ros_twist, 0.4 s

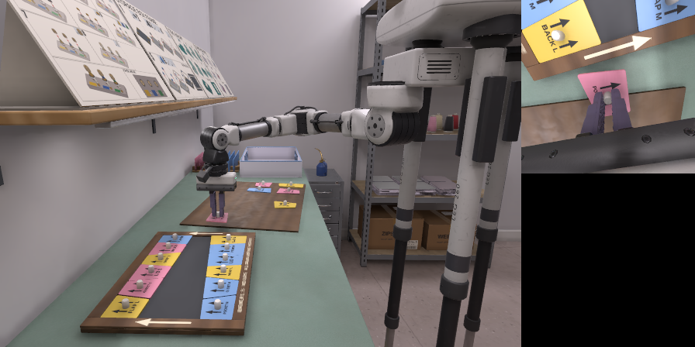R 710 -71 62, 0 0 -100, 100 -6 0, 12. Base. Camera 554 872 410, 3 -97 -23, -100 -3 -1

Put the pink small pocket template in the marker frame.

twist: {linear: {x: 0.067, y: 0.213, z: -0.011}, angular: {x: -0.01, y: -0.02, z: 0.09}}
gripper: {position: 0.000}
cmd_vel: {linear: {x: 0.000, y: 0.000}, angular: {z: 0.000}}
